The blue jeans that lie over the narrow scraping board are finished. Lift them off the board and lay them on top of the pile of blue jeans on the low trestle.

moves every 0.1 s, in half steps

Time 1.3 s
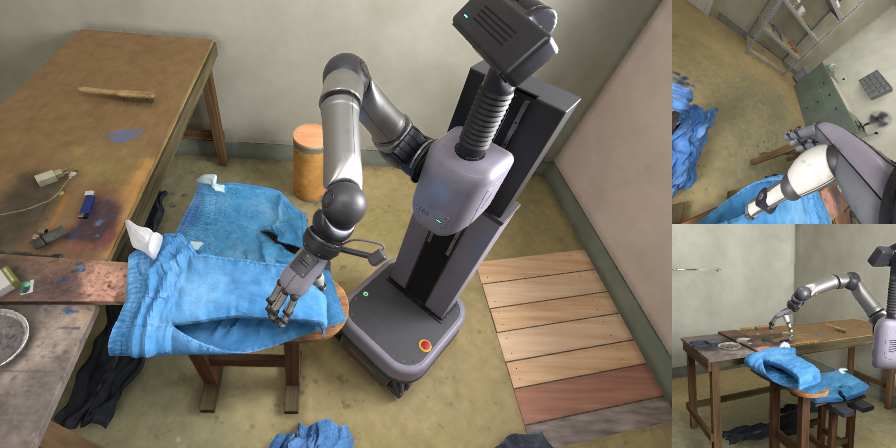C549 R494644331500600500429500429081t513490603i518589604m503590605r489590602e511586422

R503498500
R493502510499502502500
R477510525498506503500
R453520548497512508500
R432530567495518511500
R419534582492522514500
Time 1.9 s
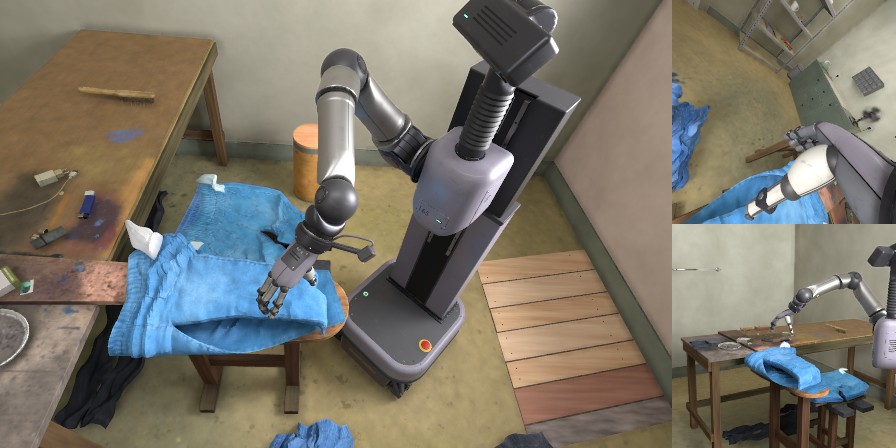C549 R488646337497600498426497433081t513490603i518589604m503590605r489590602e509586427

R412538587492524514500
R410540590492524514500
R410540590494526515500e494500553
R409540592494526515500e492502549
R409540592493526517500
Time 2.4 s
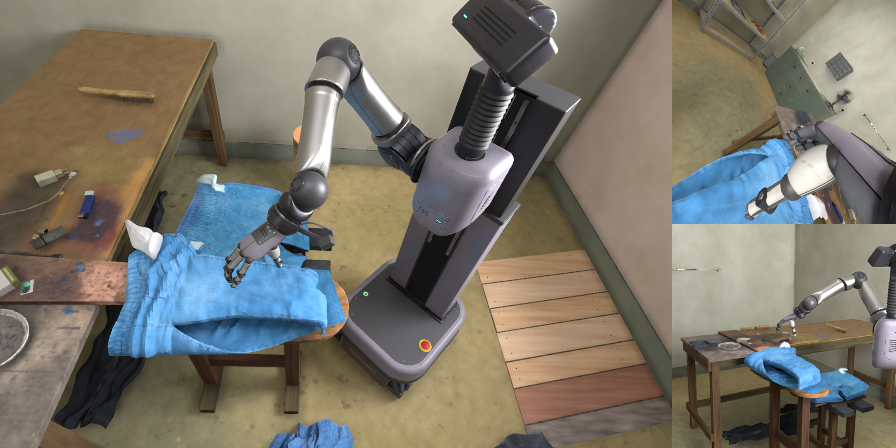C549 R469654354486599494416485447081t513490603i518589604m503590605r489590602e507586439

R410538590491524516500
R410540590492524514500
R410540590492524514500
R410540590494526515500
R411542589494524515500
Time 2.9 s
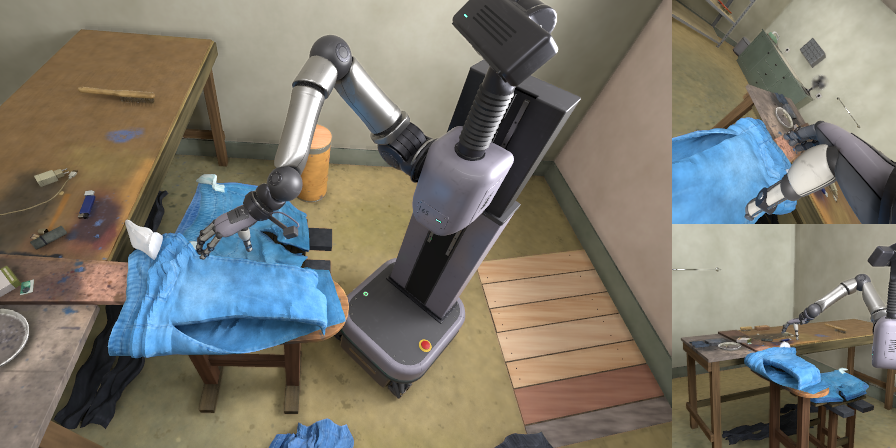C549 R450662372475597492411474463081t513490603i518589604m503590605r489590602e503590448

R412544584494524515500e468544541
R411546579494522515500e465550539
R411550572493520513500e463554530
R413558558495516511500e462556515
R417566539497512508500e461558496
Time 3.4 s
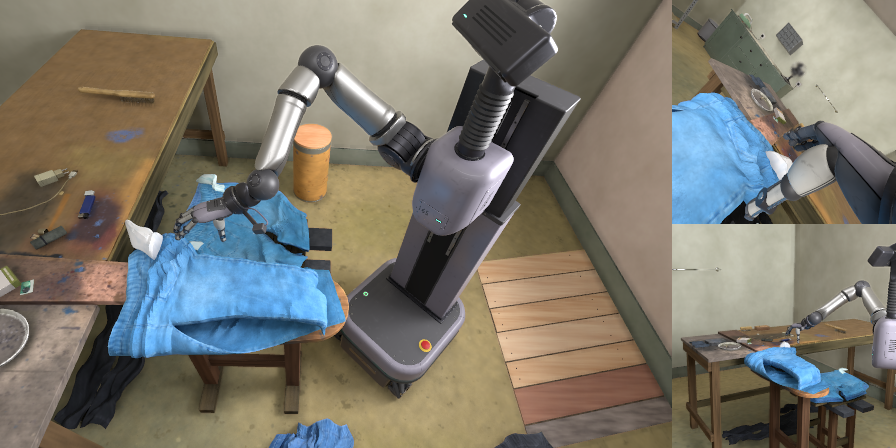C549 R432672388465593492409464478081t513490603i518589604m503590605r489590602e496599455

R428566522
R441560509
R460542503
R479524502
hold
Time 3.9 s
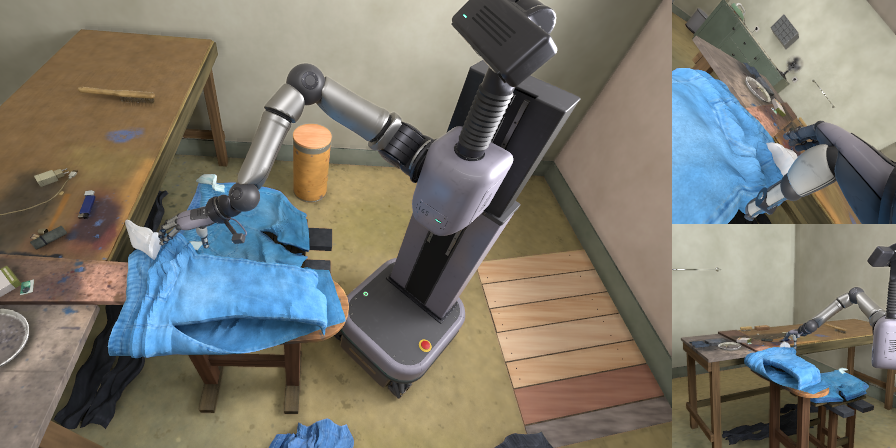C549 R420683391463593493409463481081t513490603i518589604m503590605r489590602e491607451

hold
R501498498
hold
R500502500
R492524504
R483546510
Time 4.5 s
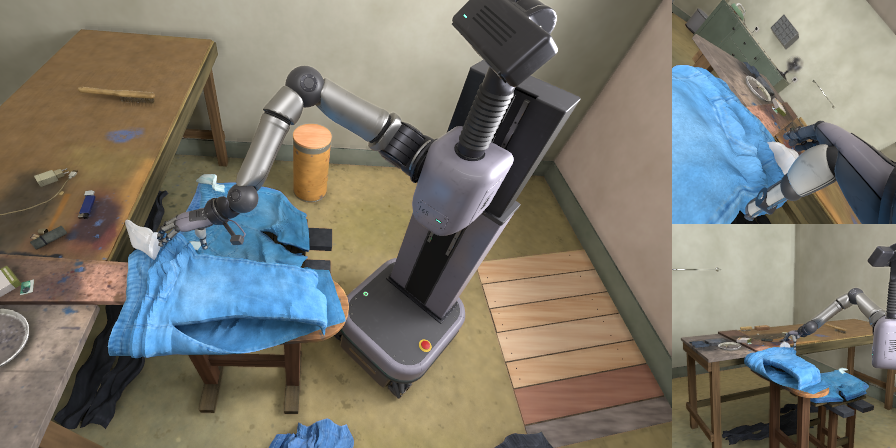C549 R419685391463593492409463481081t513490603i518589604m503590605r489590602e490608451

R478564514
R477566515
R481558513
R486544509
R492528504
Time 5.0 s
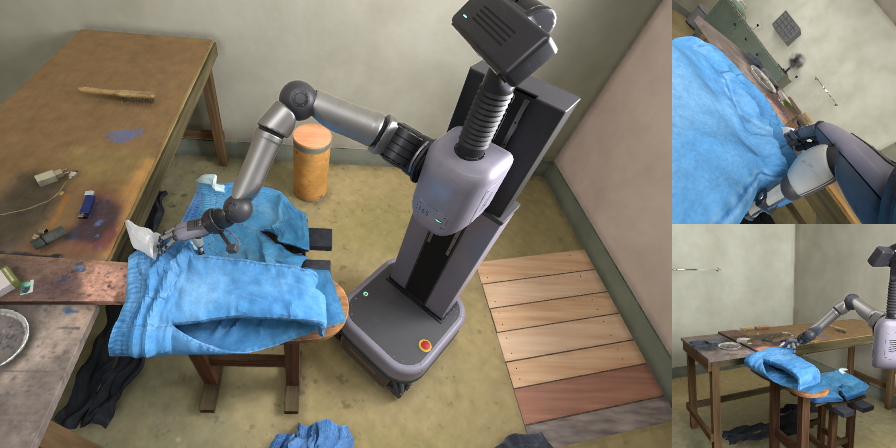C549 R415697393463593492409463481081t513490603i518589604m503590605r489590602e486616449

R496512502
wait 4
R503498500
hold
R503496500i500499500
R503496500
hold
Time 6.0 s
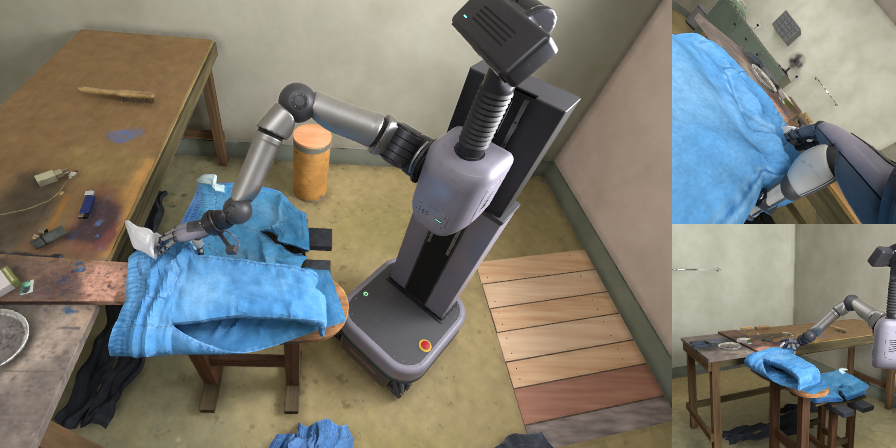C549 R415698393463593492409463481081t513490603i518589604m503590605r489590602e486617448

hold
R503498500t500504501i500491502m500495500r500495500
Ri500490502
Rt500504501m500495500r500495500
Rt500507500i499494500m500495500r500495500
Rt500506500i499495500m500495500r500495500
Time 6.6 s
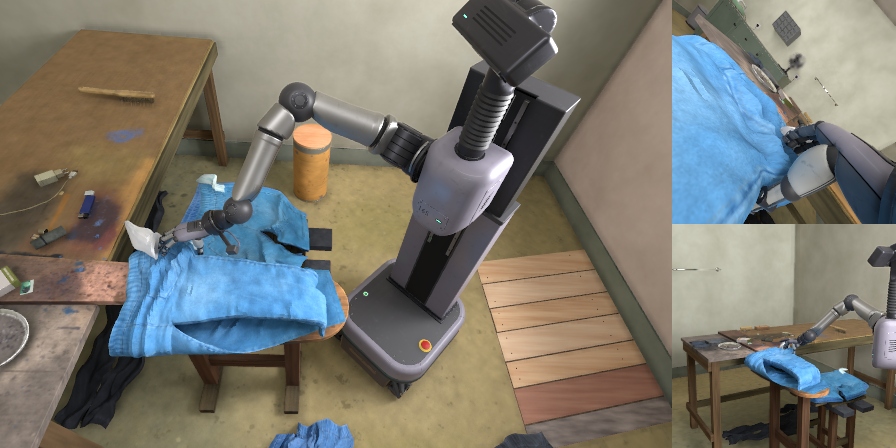C549 R415697393463593492409462481074t513495605i518580605m503584605r490584602e486617448

Ri500496500m500495500r500495500
Rt500505500i500495500m500495500r500495500
Rt500506500i500494500m500495500r500495500
Rt500506500m500495500r500495500
Rt500506500i500494500m500495500r500495500
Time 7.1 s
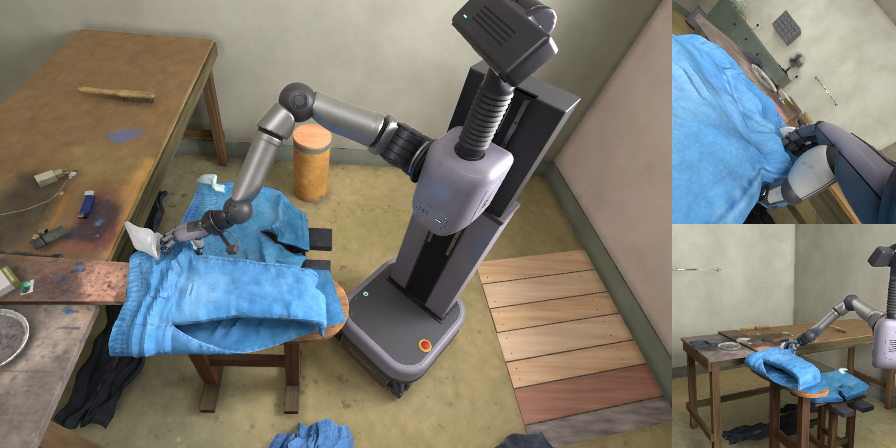C549 R415698394463593492409463481060t513503604i518574605m503576605r490576602e486617448

Rt500506500i500494500m500495500r500495500
Rm500495500r500495500
Rt500506500i500495500m500495500r500495500
Ri500495500m500495500r500495500
Rt501506500i500495500m500495500r500495500
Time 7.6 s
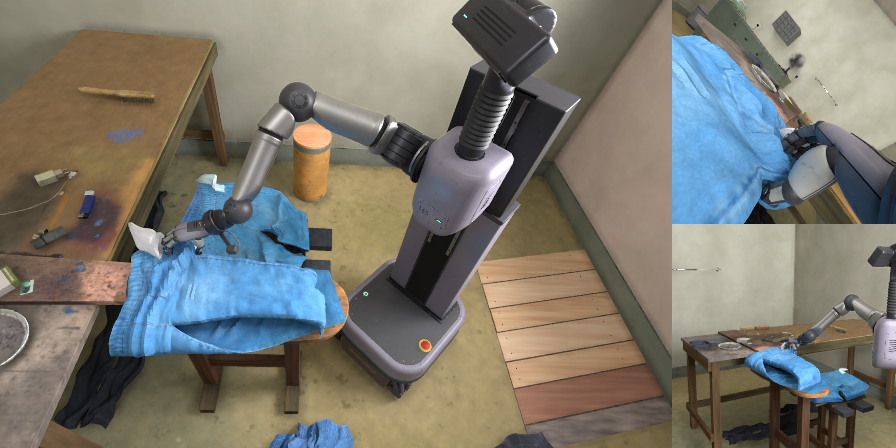C549 R415697394463593492409463481051t511506604i518569605m504569605r490568602e486617448

Ri500495500m500495500r500495500
Ri500495500m500495500r500495500
Rt501501500i500495500m500495500r500495500
Ri500495500m500495500r500495500
Ri500495500m500495500r500495500
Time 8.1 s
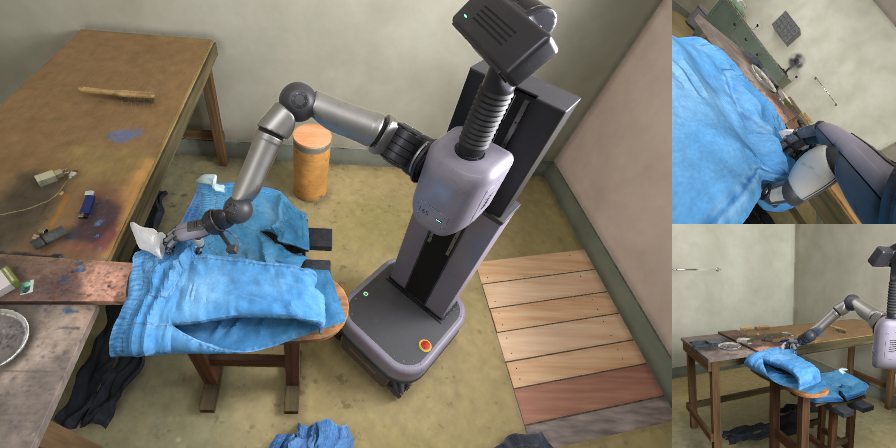C549 R415697394463593492409462481046t511506604i518566605m504564606r490561602e486617448

Ri500495500m500494500r500495500
Ri500495500r500495500
Ri500494500m500494500r500495500
Ri500494500m500493499r500495500
Ri500493500m500498499r500495500
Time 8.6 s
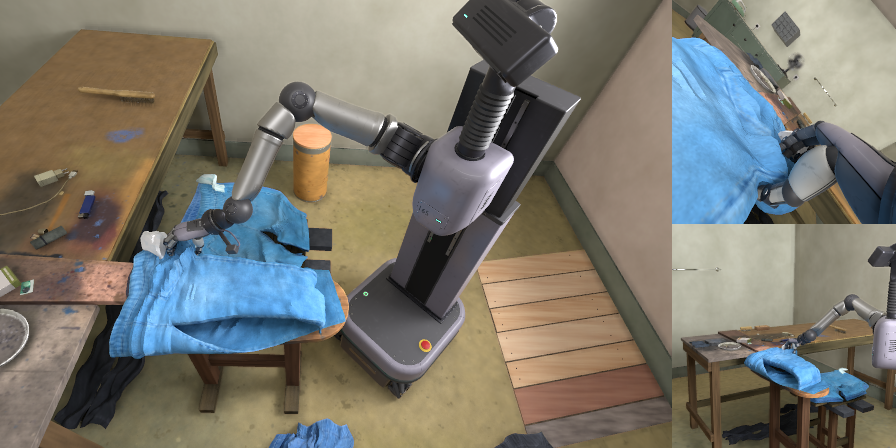C549 R415697393463592492410462481043t511505604i518562606m504560606r490554602e486617448

Ri500493500r500494500
Ri500492499r500494500
Rt502511500i500492498m500496499r500501500
Rt503525498i499486496m500492498
Rt504536493i499480493m500489497
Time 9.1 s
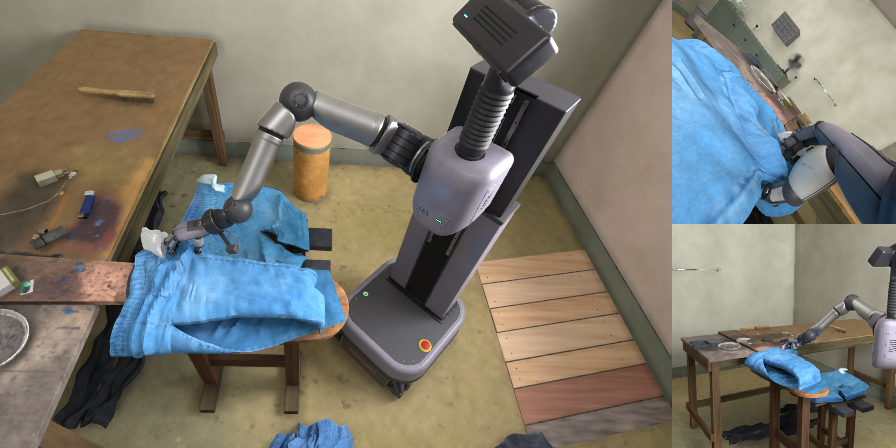C549 R415697394463592492410462481036t510508604i518557606m504557605r490551603e486617449

Rt505537490i499479492m500489496r500499500
Rt507534489i499480493m500490497r500496500
Rt508531489i499483494m500493498r500494500
Rt508531489m500494500r500495500
Rt509533488i502484494m500494500r500494500
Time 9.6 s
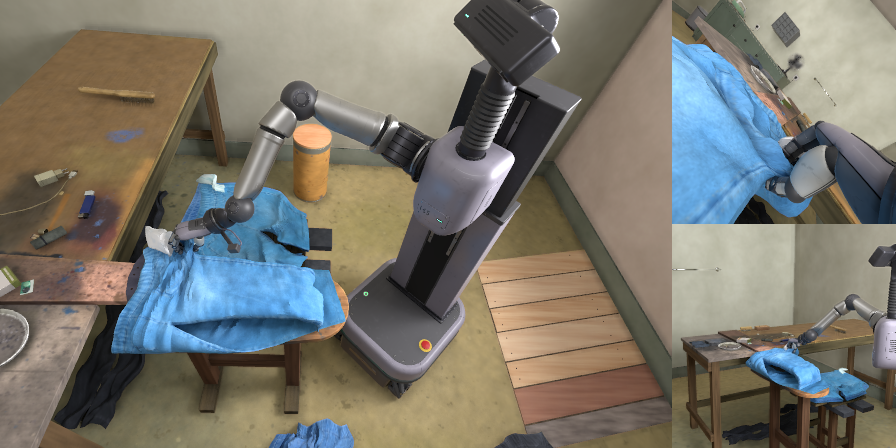C549 R416696394463592492410462481014t506518604i514545603m503543601r490546603e486617449

Rt509534487i502484494m500495499r500495499
Rt509535487i502484494m501495499r500495499
Rt509536486i501484493m501495499r500496499
Ri499483493m500495499r500496500
Rt509536486i499483493m500495499
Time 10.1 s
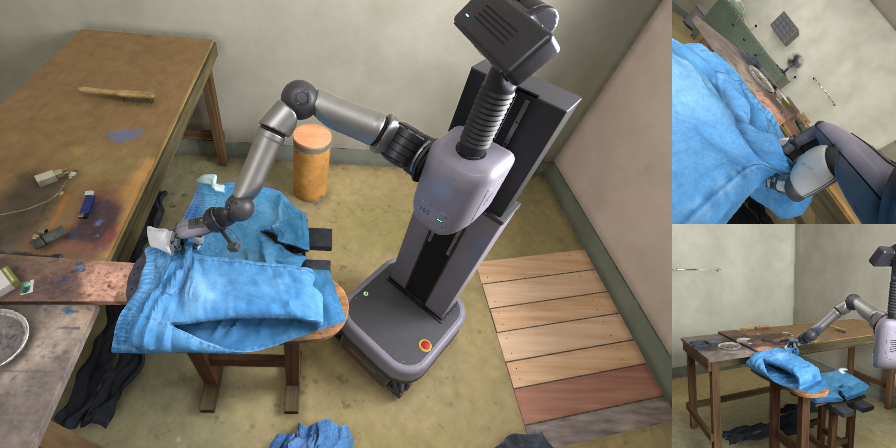C549 R416696395462592492410462481008t507519604i517541604m504539602r489540602e486617449

Rt509537485i499482492m500494498
R496514492t510538485i498482491m501494499
Rt510539484i498482490m501494498
R500510500501498496500i498482490m501494498
R506506512502498494500t510540484m501494498
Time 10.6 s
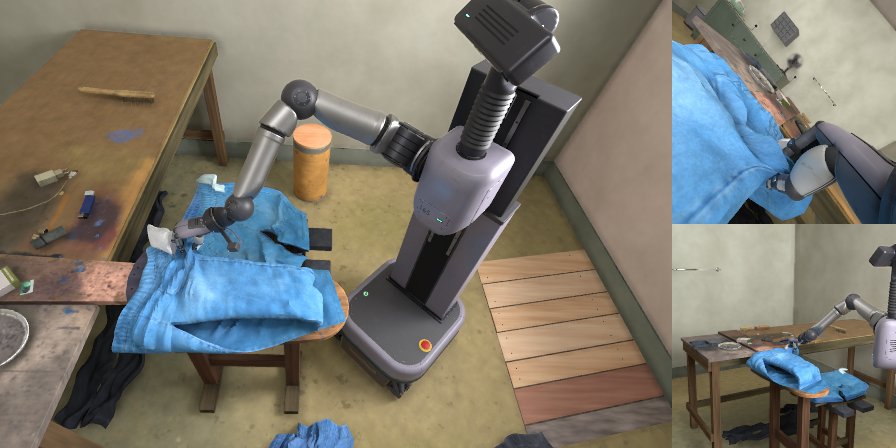C549 R416695394463592492410462481004t506520604i517536603m503536602r489538602e486616449

R514500528503494490500m501493498
R524494542503492485500t510538484e517480552
R538492550505488479500t510534485i498489493e522472558
R552488548506486477500t510535485
R563490539509482474500t509536484i498487492m501490495
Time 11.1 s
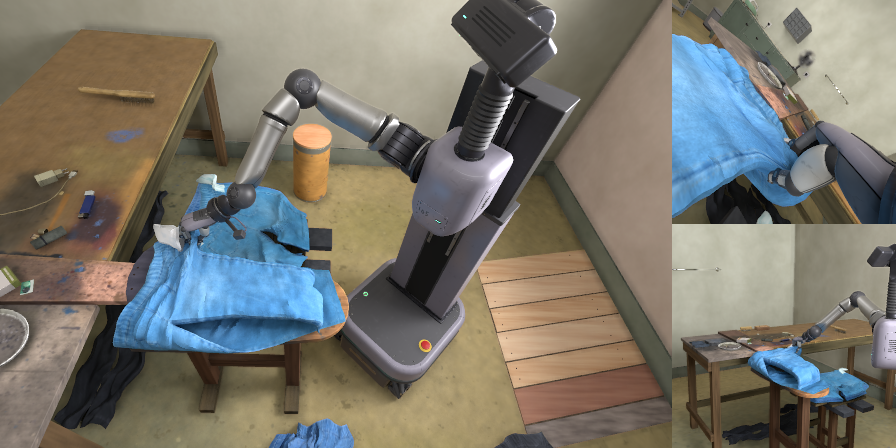C549 R421695400473596492408472474000t508525604i517536603m504539605r489538602e490612457

R569496530510478473500t509536483i497484490
R573498518512476474500
R579496507512476474500
R584494497512474477500
R588492487512474477500
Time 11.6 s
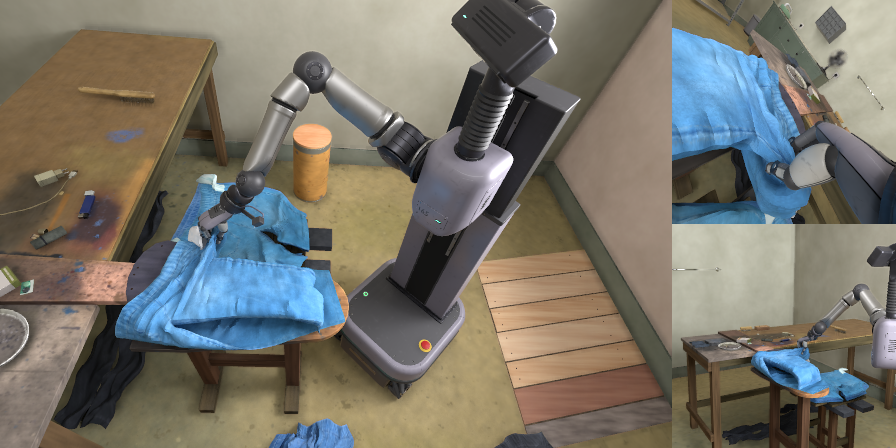C549 R435694402491600496409490459000t516531604i519544606m502539606r490538602e495601456

R595490478512470479500
R602488472512468479500i495474487
R608484467513464482500
R613484463512462484500t500529484
R618480457509462487500
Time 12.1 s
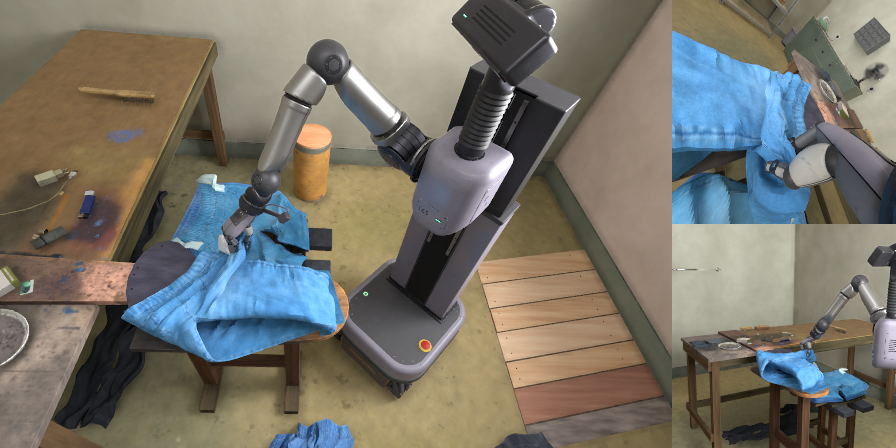C549 R455692397503600504420505440000t517531604i519543606m503538605r490538602e503589444

R620482454508462489500
R626478453506462492500
R631478452504462495500
R635476450502464497500
R638476449501466498500e541474498
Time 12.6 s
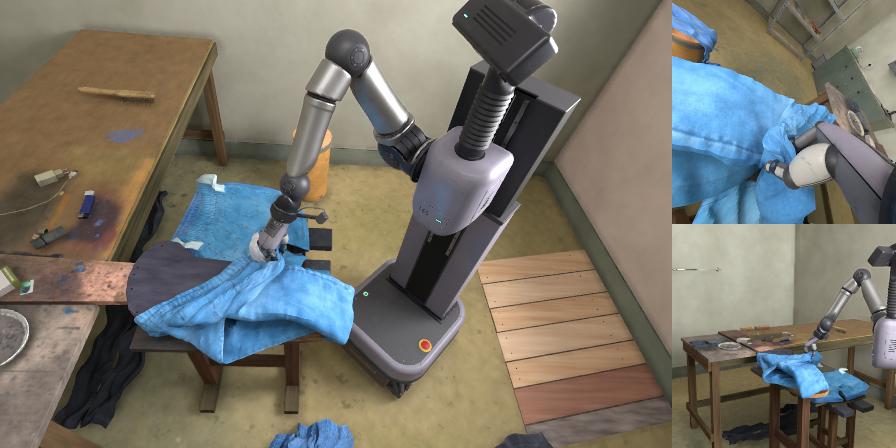C549 R479689387507599509438511422000t518531604i519543606m503537605r490538602e512582438

R640472446501468498500e546472491
R640470446500468497500e549472486
R640466443498466499500
R634462441498466499500
R610466451498472499500
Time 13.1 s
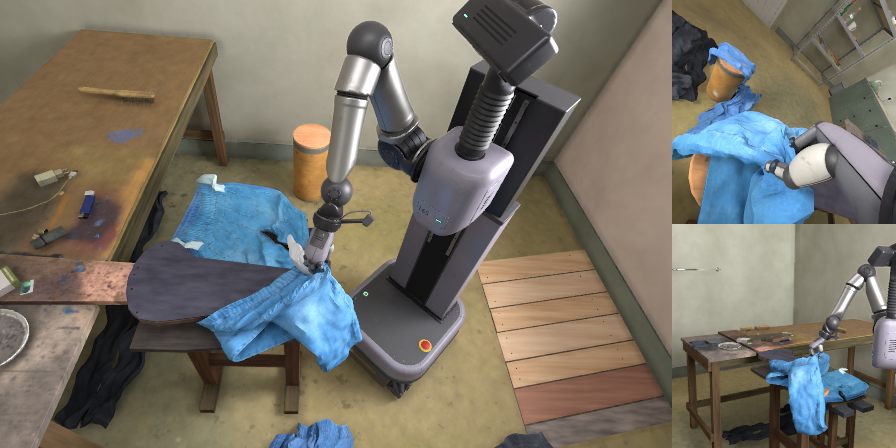C549 R507683376505599511458511410000t518531604i519543606m503537605r490538602e523576435

R580474464500480500500
R555482475500486500500
R541486480498490499500
R536484481498490499500
R537484480498490499500
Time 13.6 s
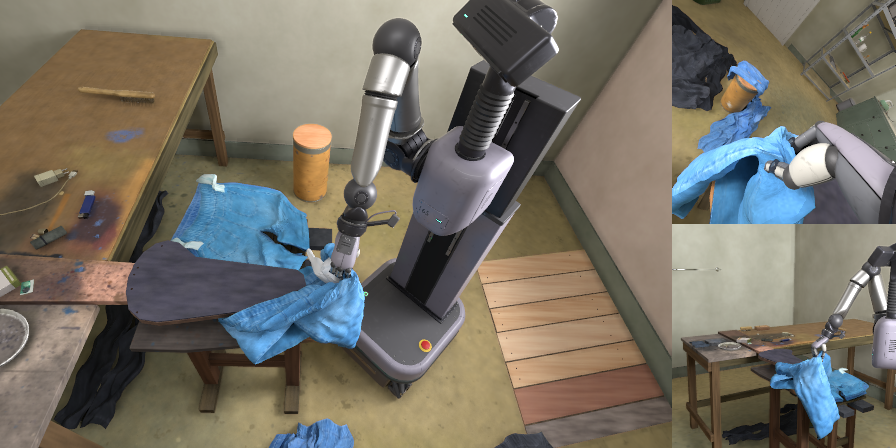C549 R519678371504599511468511406000t518531604i519543606m503537605r490538602e534572430

R534484480497490500500e509498504
R549480474497486500500e470506521
R574470462498480499500e432516532
R600456451498472499500e413526528
R614440442498468499500e408534515
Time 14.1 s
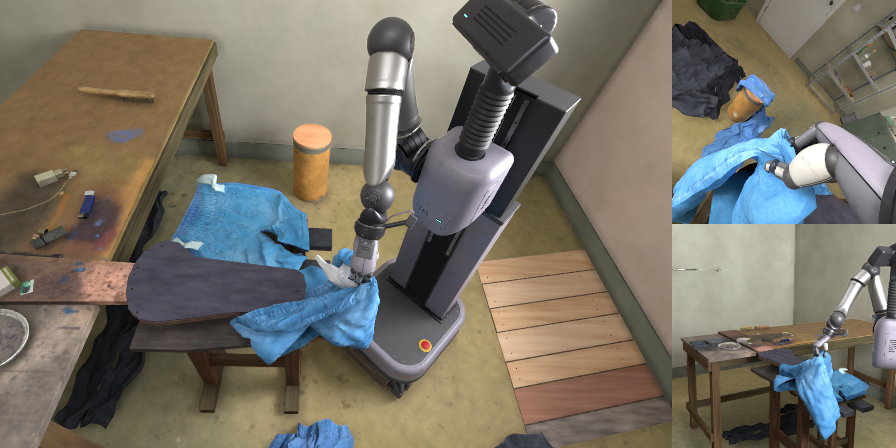C549 R530674364502600509478510403000t518531604i519543606m503537605r490538602e529573433

R612422438493468500500e410540504
R601406439488470499500e420542499
R584390445483474500500e442532505
R564374453478478499500e462522515
R545364461474482498500e465522524
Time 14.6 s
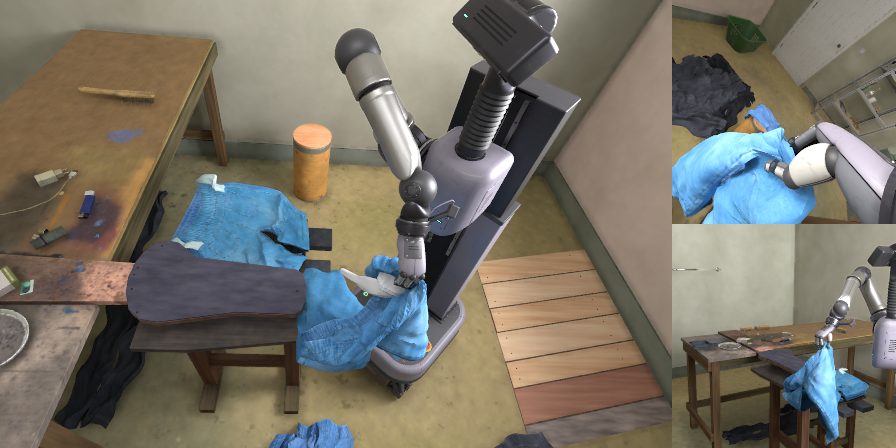C549 R549656353500600502498502400000t518531604i519543606m503537605r490538602e516580434

R528356468471486499500e468520534
R510352475468490499500
R500350483467494498500e475516541
R489350495466498500500e474518543
R480352508466504500500e475520551
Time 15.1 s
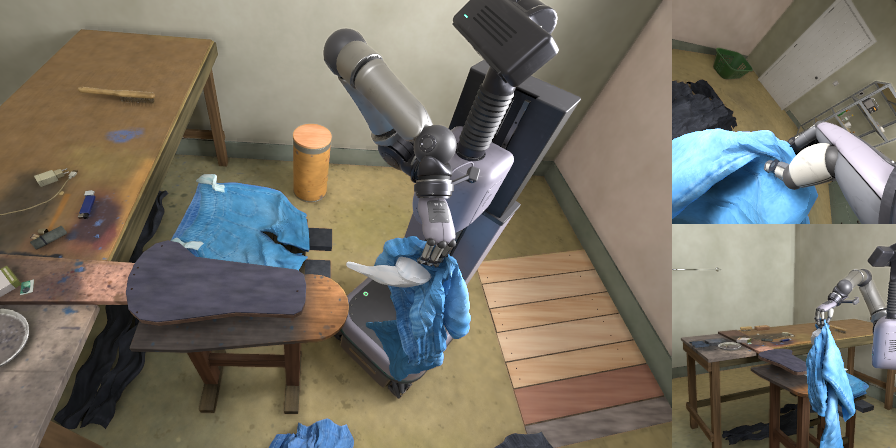C549 R552627347501598481505481402000t518531604i519542606m503537605r490538602e510583442

R464358526464510501500e473526557
R452368546466516503500e469534567
R442384567468522504500e466544574
R432402584470528503500e465554579
R425418596472532504500e471558585
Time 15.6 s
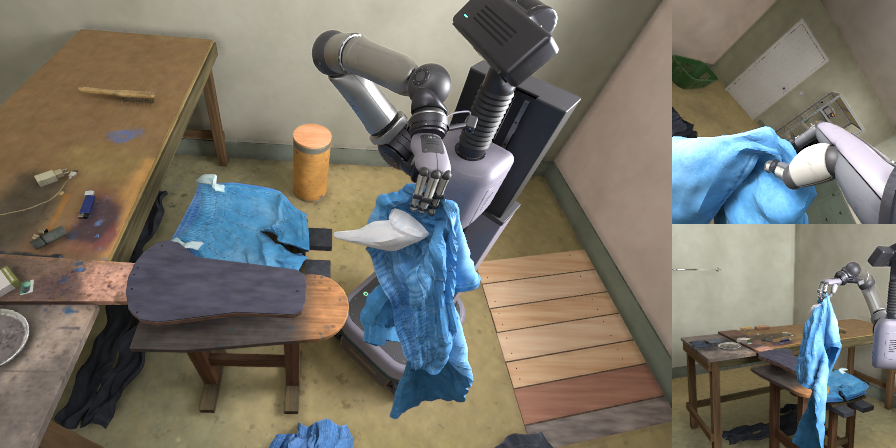C549 R542601356496591459495459409000t518531604i519542606m503537605r490538602e504590455

R421430606474536506500e475562583
R419438609475538504500e481564580
R420442610475538504500e483566572
R425446601478534504500e490560562
R437454587482530504500e494550550
